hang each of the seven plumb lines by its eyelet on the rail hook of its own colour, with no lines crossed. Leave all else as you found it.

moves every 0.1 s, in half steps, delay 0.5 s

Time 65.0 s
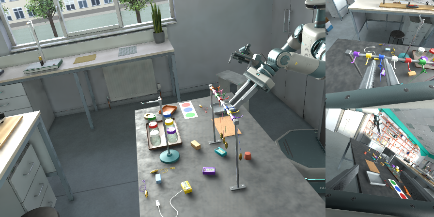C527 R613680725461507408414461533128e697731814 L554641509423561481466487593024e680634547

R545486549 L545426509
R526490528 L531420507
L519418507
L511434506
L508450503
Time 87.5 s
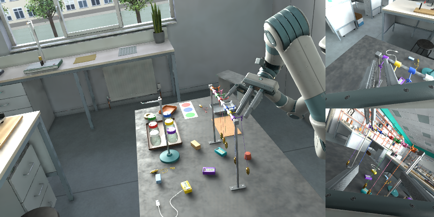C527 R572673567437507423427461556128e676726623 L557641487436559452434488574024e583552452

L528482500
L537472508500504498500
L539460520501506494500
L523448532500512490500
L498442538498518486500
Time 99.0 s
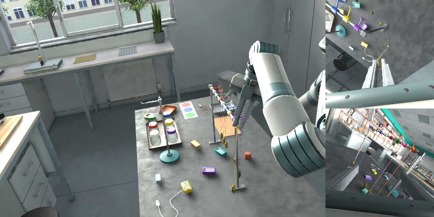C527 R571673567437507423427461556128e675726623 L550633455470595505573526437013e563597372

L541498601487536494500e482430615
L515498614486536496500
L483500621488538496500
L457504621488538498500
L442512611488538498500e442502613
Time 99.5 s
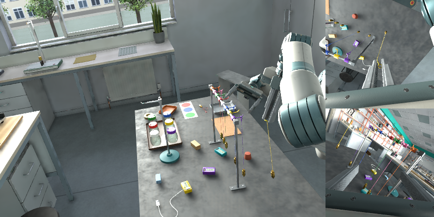C527 R572673567437507423427461556128e675726623 L575632460471596502555518418013e568583381

L439518596488536498500e447512597
L441524578492530499500e452520578
L448528561494524499500e457524558
L453526539
L462524522498508500500
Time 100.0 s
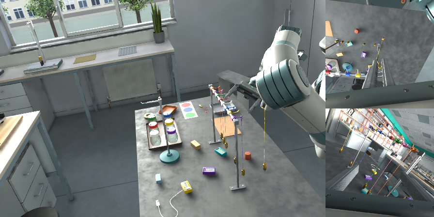C527 R572673567437507423427461556128e675726623 L578632482475597498532507406013e561572405

L474516510
L486510502
L494504499
L500502498502500502500
L502500498
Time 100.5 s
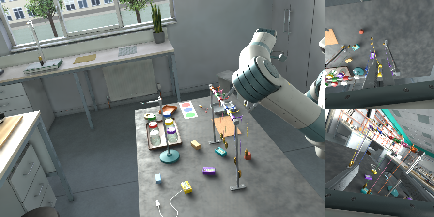C527 R572673567437507423427461556128e676726623 L566637498476597497513500401013e552575421

hold
hold
hold
hold
hold
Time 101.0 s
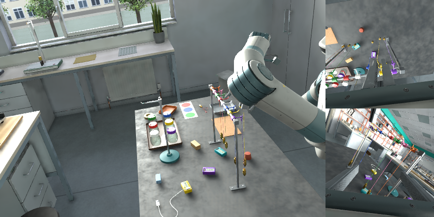C527 R572673567437507423427461556128e676726623 L562640500476597497511500401013e550578422

hold
hold
L497504495
L493508495
L491512495
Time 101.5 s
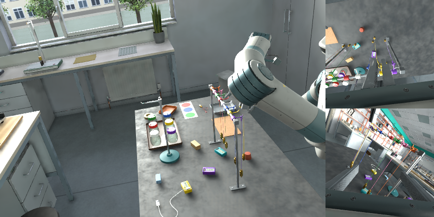C527 R572673567437507423427461556128e676726623 L563640500475597497511500401013e550577422

L490514497
L488516496
L488516496
hold
hold
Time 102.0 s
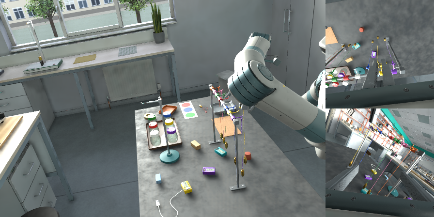C527 R572673567437507423427461556128e676726623 L562640500475597497511500401013e550578422

hold
hold
hold
hold
hold
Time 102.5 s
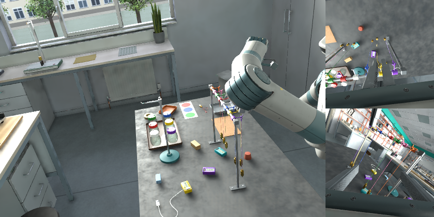C527 R572673567437507423427461556128e676726623 L560644499476597497511500401013e548580421

hold
hold
hold
hold
hold
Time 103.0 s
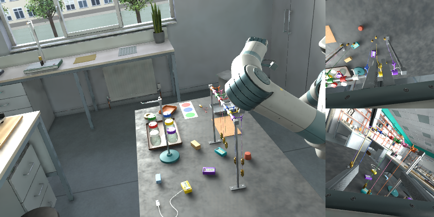C527 R572673567437507423427461556128e676726623 L559644499475597497511500401013e548580421

hold
hold
hold
hold
hold
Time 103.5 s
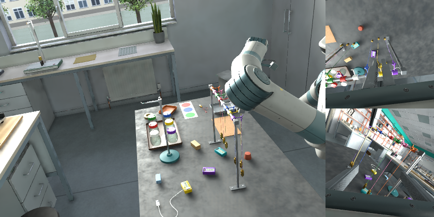C527 R572673567437507423427461556128e676726623 L559644499475597497511500401013e548580421

hold
hold
hold
hold
hold
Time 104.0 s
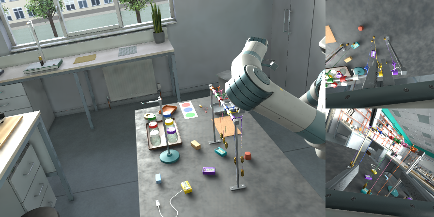C527 R572673567437507423427461556128e676726623 L559644499475597497511500401013e548580421

hold
hold
hold
hold
hold
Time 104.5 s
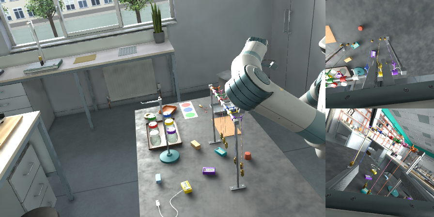C527 R572673567437507423427461556128e676726623 L559644499475597497511500401013e548580421

R497504510512502502460 L500498498500500500511
R492512523524506502460 L502498498
R484524548544510503460 L504496499
R477536571558512503460 L508492499
R467548596568512502460 L520486499
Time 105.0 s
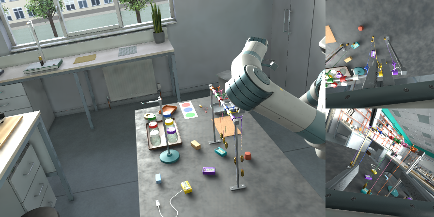C527 R572673567437507423427461556128e676726623 L559644499475597497511500401013e548580421

R462558614573510501476 L532478501
R459564623575506497500 L539470494504502503500
R458566629576504495500 L541462486508502503500e527476480
R458566629576500493500 L533454467513504506500
R458564629574498491500 L518446448517504509500
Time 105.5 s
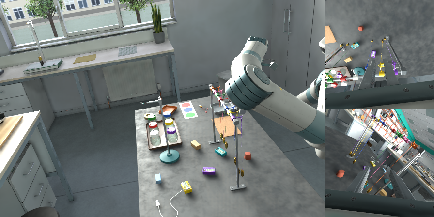C527 R569676573434521428430450551048e676720629 L560643500476597497511500401024e548580422

R456564627575496487500 L499440429519504511500
R456564629575494485500 L482434418519504511500
R456566629574492481500 L474436417519506511500e525538380
R456566631572490479500 L473442425519506511500
R456566629570488476500 L481454440517504511500
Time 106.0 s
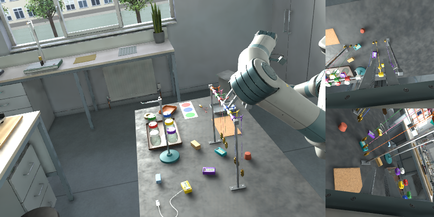C527 R561689598432553450431431522024e674705640 L566637498474596501510503401024e552576419

R456566629571486474500 L486468457513502508500
R456566629569484470500e420472494 L494480475507502505500
R456566627566484468500 L498490488
R460560617564482463500
R466552602561482461500
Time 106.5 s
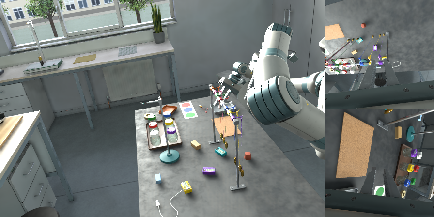C527 R552703624441578480423438484024e664694645 L564625484467593515506518402024e557581396

R474538579552484465500
R481524556541488472500
R487512530527492482500
hold
hold
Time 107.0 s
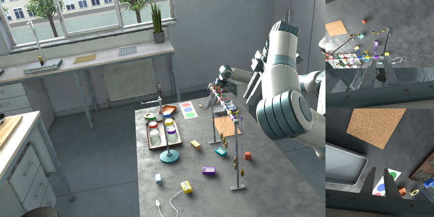C527 R543717650459590513417470452024e649687644 L562621478464591521503523403024e559585388

R500500498
hold
hold
hold
hold
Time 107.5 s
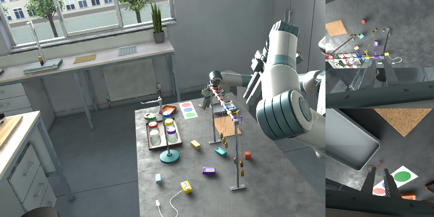C527 R539722662475590535419500441024e639683642 L562621478464591520503523403024e559585388

R500498498
hold
R501498496
hold
hold
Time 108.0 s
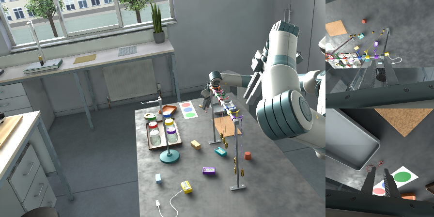C527 R539723662475590535419500441024e638683642 L562621478464591520504523403024e559585388

hold
hold
hold
hold
hold
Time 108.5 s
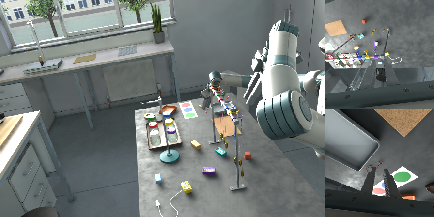C527 R539723662475590535419500441024e638683642 L562621478464591520504523403024e559585388

R502512500
R502528498
R502536498
R502532498
R500520500
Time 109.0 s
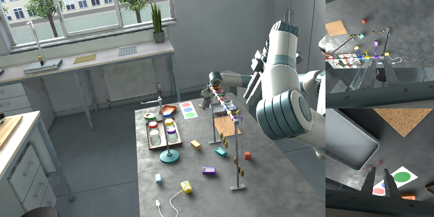C527 R539723661475590535419500441024e638683642 L562621478464591520504523403024e559585388

R500510500
R500504498
hold
R502500498
hold
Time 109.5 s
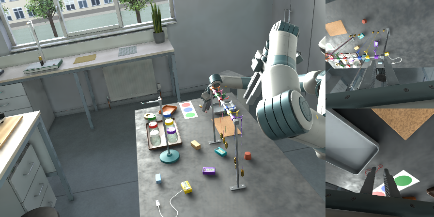C527 R539728661475590535419500441024e639685641 L562621478464591520504523403024e559585388

hold
hold
hold
R504498501
hold
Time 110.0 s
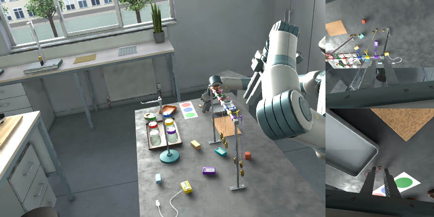C527 R539729661475590535419500441024e639686641 L562621478464591520504523403024e559585388

hold
hold
hold
hold
R502498498500500500494
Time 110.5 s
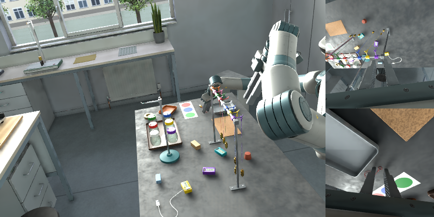C527 R539729661474590535419500441024e639686641 L562621478464591521504523403024e559585388

hold
R500498498500500500494
hold
R500498500500500500495
hold
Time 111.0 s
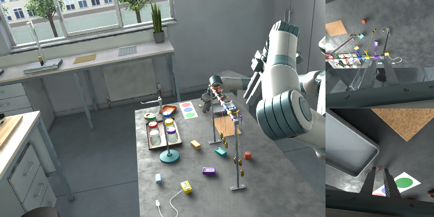C527 R539729662474590535419500441024e639686641 L562621478464591520504523403024e559585388

hold
hold
hold
R502484498
R502464500e492492499
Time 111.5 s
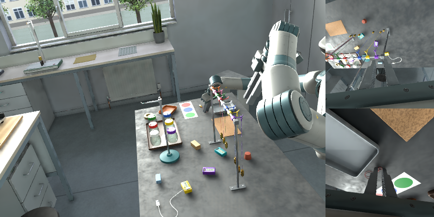C527 R539729662475590535419500441012e639686641 L562621478464591521504523403024e559585388

R498430512e484474502
R492398525e473454504
R483368544498504502500e461434504
R479348559497508504500
R475336571495516507500
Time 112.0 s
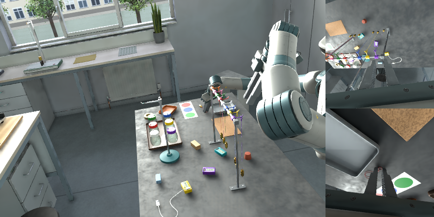C527 R539729662475590535419500441012e639686641 L562621478464591520504523403024e559585388

R475330573495520509500
R476330563492524511500
R482332550492524513500e442396481
R489336531492524513500
R496342514492524511500
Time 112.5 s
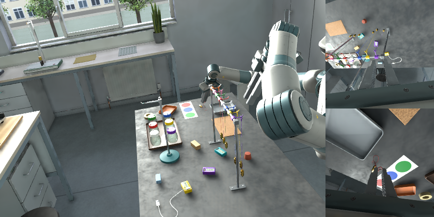C527 R537709668475590535418499442012e634676642 L562621478464591520504523403024e559585388

R499348504492524511500e469386479
R500352500492526511500
R502366498492526511500
R503380494492526513500
R507398483492524511500
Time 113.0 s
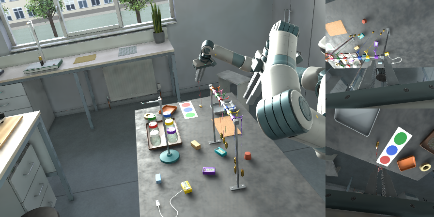C527 R532676680473591533411490456012e623655640 L562621478464591520504523403024e559585388

R512410472490524511500e495438481
R519426452490524511500e507456495
R526442435490524511500e525468510
R533462414490524511500e539484522
R540478397488524510500e550486530
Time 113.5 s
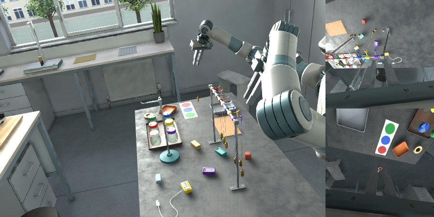C527 R532648681472591532406481473012e618633635 L562621478464591520504523403024e559585388

R547490378486524510500e560482531
R554496361486524510500e566470530
R558500349487522508500e569454523
R561500341485522508500e567436512
R563502340485522508500e562422502
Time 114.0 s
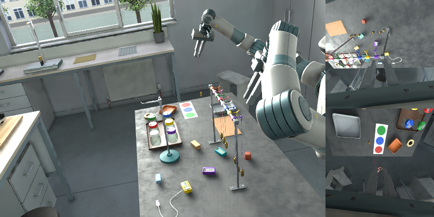C527 R535633671470590532404472491012e621625635 L562621478464591521504523403024e559585388

R563502340485524508500e558410491
R563502340485524508500e552402480
R561500339485524508500e535412473
R559500339485524508500e511430469
R553500338485524508500e489446466
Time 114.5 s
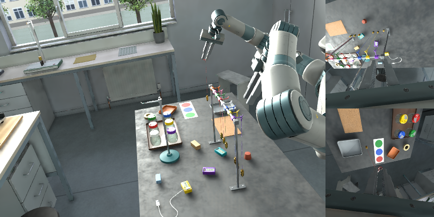C527 R544632644469589532407464509012e634618641 L562621478464591520504523403024e559585388

R549500338485524508500e472452459
R543498337487524508500e461450451
R537498336487524508500e453446440
R532498335487524508500e446442429
R526498334487524508500
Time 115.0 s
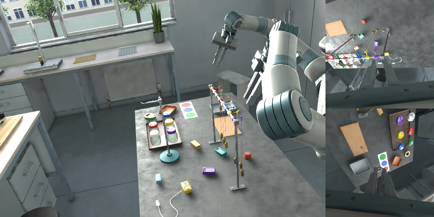C527 R556632612467590529413460527012e644600638 L562621478464591520504523403024e559585388

R519498335487524508500
R508502341487524508500
R496506354486524510500
R488512371486524510500e441464410
R485518390486522510500e450472419
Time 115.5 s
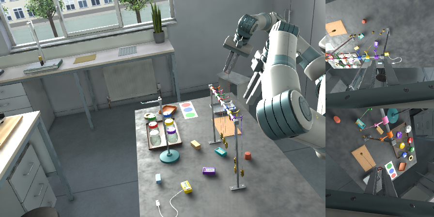C527 R564632580467590527422457545012e637589627 L562621478464591520504523403024e559585388

R481524410489520508500
R480526430491516507500
R477526450
R479522468
R484516483
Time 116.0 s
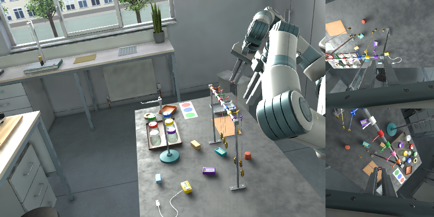C527 R564633549466590526434457562012e624579608 L561621478464591521504523403024e559585388

R491510493
hold
hold
hold
hold
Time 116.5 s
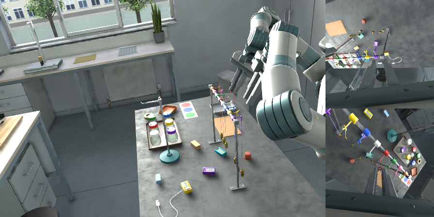C527 R559638535465590525442459570012e615577597 L561621478464591521504523403024e559585388

hold
hold
R504498503
hold
hold
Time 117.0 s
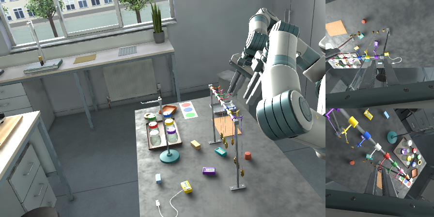C527 R558639534465590524442458570012e614577596 L561621478464591521504523403024e559585388

hold
hold
hold
hold
hold
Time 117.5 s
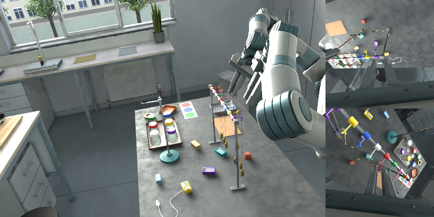C527 R558639534465590524442458570012e614577596 L561621478464591521504523403024e559585388

R500502502
R498508502
R494512501
R492514499
R490514498
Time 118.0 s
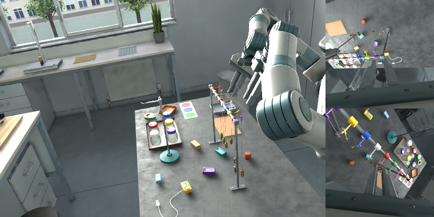C527 R558639534465590524442458570012e614577596 L561621478464591521504523403024e559585388

R492514499
R494510499
hold
hold
hold
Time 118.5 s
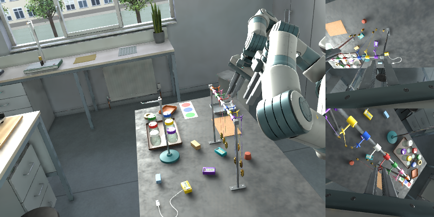C527 R557641534465590524442459570012e613578596 L561621478464591521504523403024e559585388

hold
R504498501500500500517
hold
hold
hold
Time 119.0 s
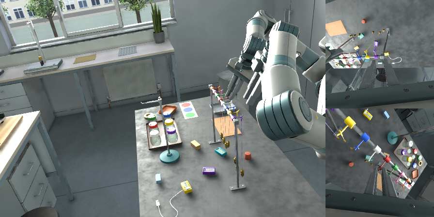C527 R555643534465590524442458570012e611579596 L561621478464591521504523403024e559585388

hold
R504496503
R508492503
R517486505
R530480505
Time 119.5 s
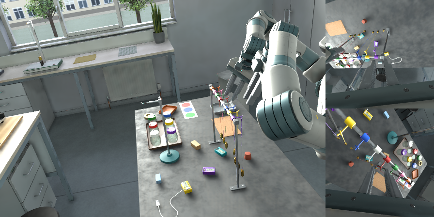C527 R555643534465590524442459570029e611579596 L561621478464591521504523403024e559585388

R544470505
R552460506
R551446508
R547432507
R538424506e540468500
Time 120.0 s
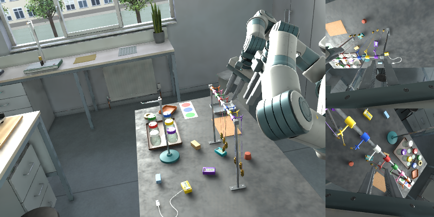C527 R556643534465590524442459570029e612579596 L561621478464591521504523403024e559585388

R526422504e535470495
R516432502
R510446502
R506466503
hold
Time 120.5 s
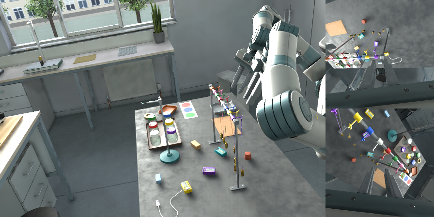C527 R564634535464590524442458570029e619575598 L562621478464591521503523403024e559585388

R504492503
hold
hold
hold
hold
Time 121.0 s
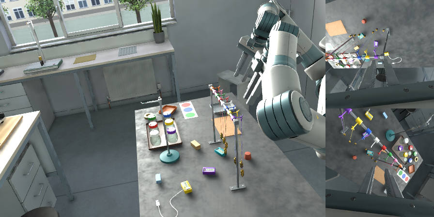C527 R568622535465590524442459570029e624570597 L561621478464591521504523403024e559585388

hold
hold
hold
hold
hold
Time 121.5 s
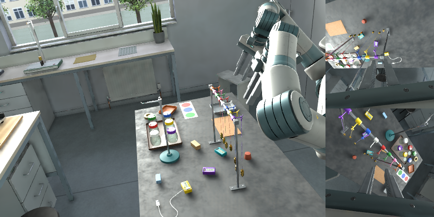C527 R568621535465590524442459570029e624569597 L561621478464591521504523403024e559585388

hold
hold
hold
hold
hold
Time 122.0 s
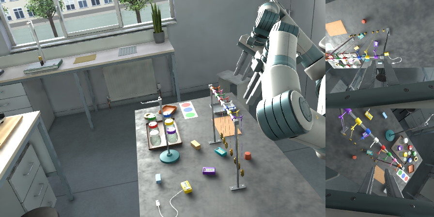C527 R568621535465590524442459570029e624569597 L561621478464591521504523403024e559585388

hold
hold
hold
hold
hold
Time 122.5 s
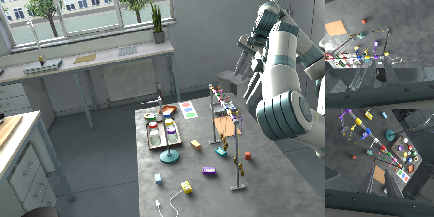C527 R568621535465590524442459570029e624569597 L561621478464591521504523403024e559585388

hold
hold
hold
hold
hold
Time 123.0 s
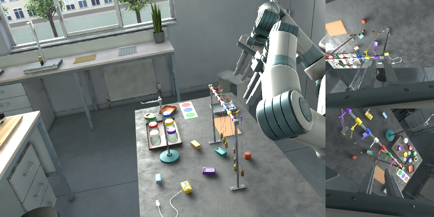C527 R568621535465590524442459570029e624569597 L561621478464591521504523403024e559585388

hold
hold
hold
hold
hold
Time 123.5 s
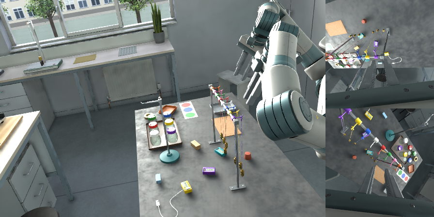C527 R568621535465590524442459570029e624569597 L561621478464591521504523403024e559585388

hold
hold
hold
hold
hold
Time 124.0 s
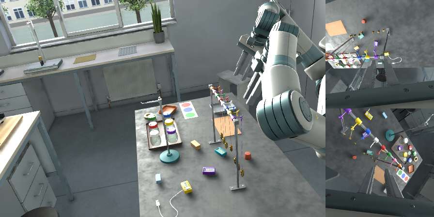C527 R568621535465590524442459570029e624569597 L561621478464591521504523403024e559585388

hold
hold
hold
hold
hold
